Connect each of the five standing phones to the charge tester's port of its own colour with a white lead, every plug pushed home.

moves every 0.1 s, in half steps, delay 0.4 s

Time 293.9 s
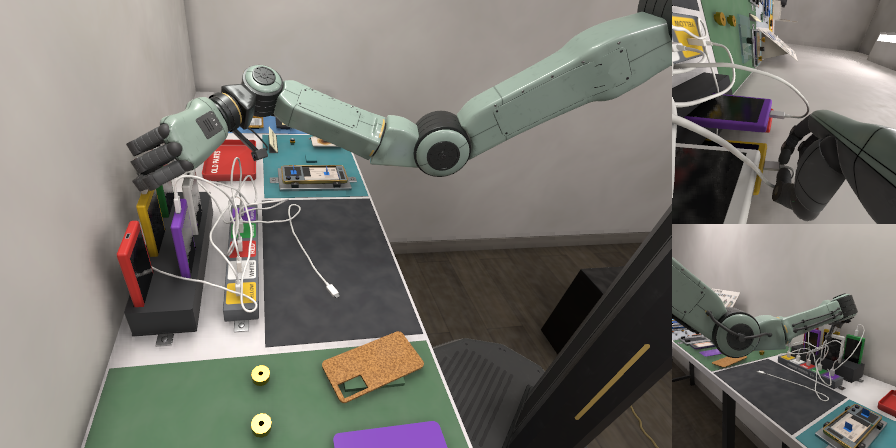C537 R427585383414546477511473404000t521540628i525567630m508553583r487549574e554577418

Rt501499500
hold
R502500501
R506500502t500501500
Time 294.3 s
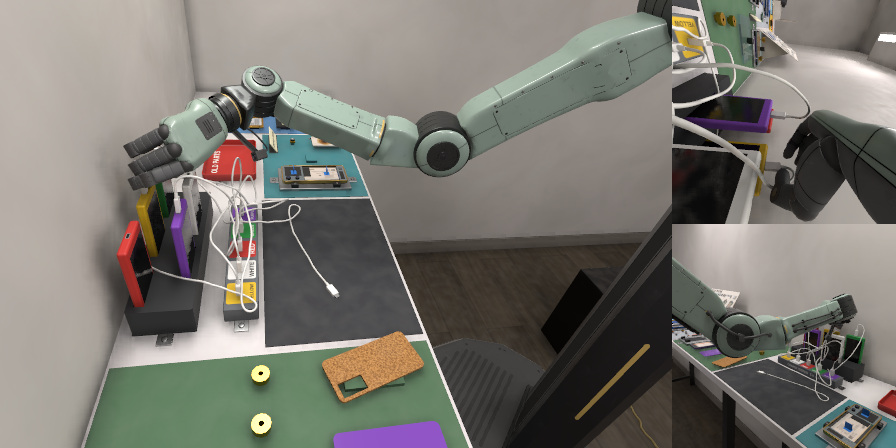C537 R427585382414546477512473404010t523535629i523576631m508552590r486548580e554577418

R507498504
R513498503
R517498504
R520498504
R517496504
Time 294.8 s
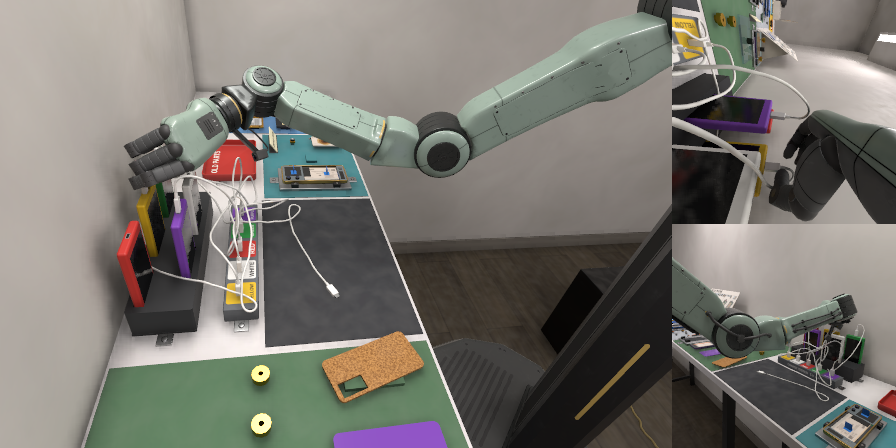C537 R428585383414546477512473404009t523536629i523576631m508552590r486548580e555578418

R510500500
hold
hold
hold
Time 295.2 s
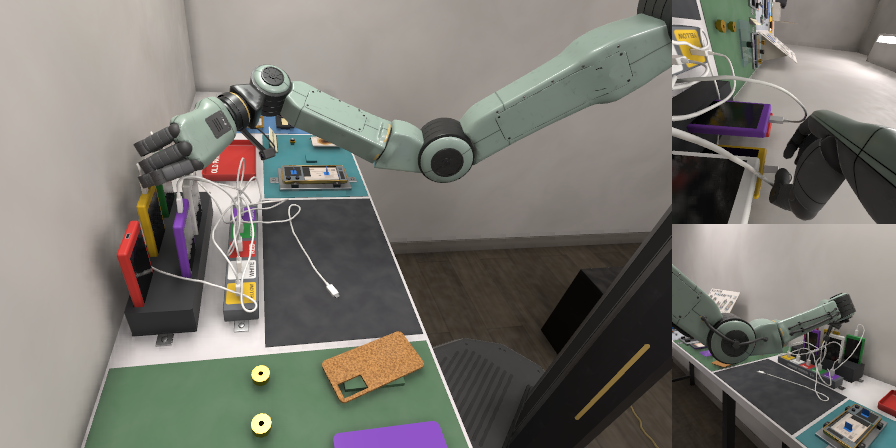C537 R432584383414546477511473404009t523536629i523576631m508552590r486548580e558582419

R513482506t500501500i500499500
R532466511t500501499i500498499
R558460514t500501500i500499500
R578462515
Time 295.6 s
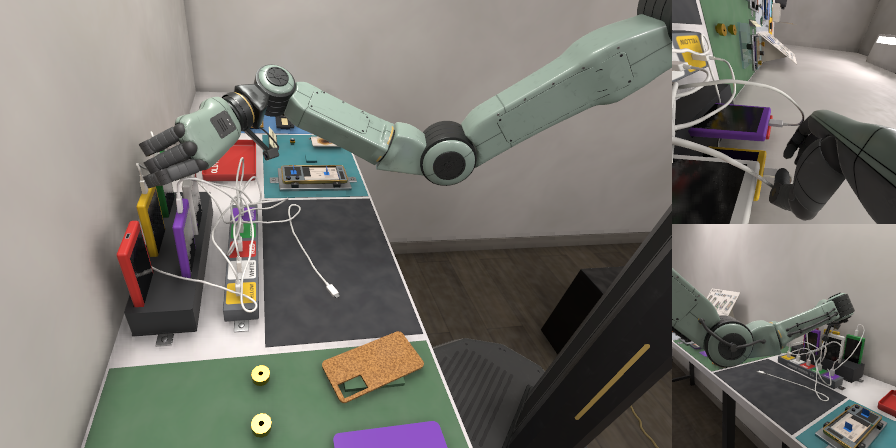C537 R433584383414546477511473404009t523536629i523576631m508552590r486548580e559582419

R586470511496506486500
R587482507491514470500
R584492502489518460500
R582502498488522454500
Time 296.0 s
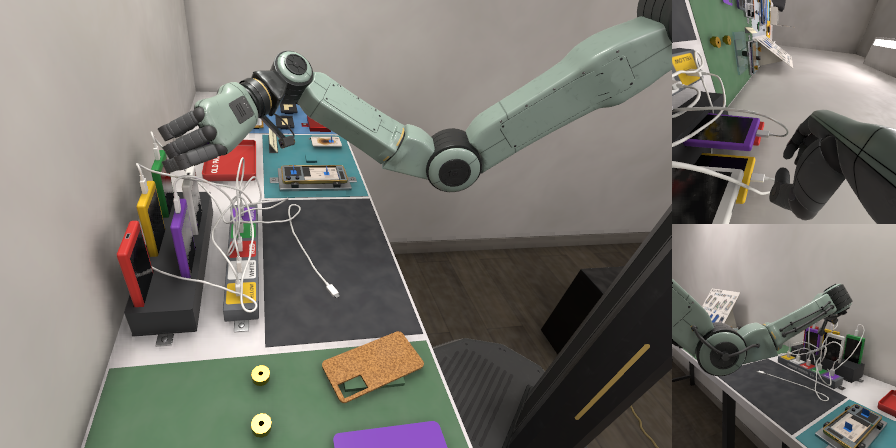C537 R444576386414546477511473404007t523537628i524575630m508552589r486548580e566588420

R579510495487524450500
R578518494485526446500
R574524491484528443500
R570530487483528442500
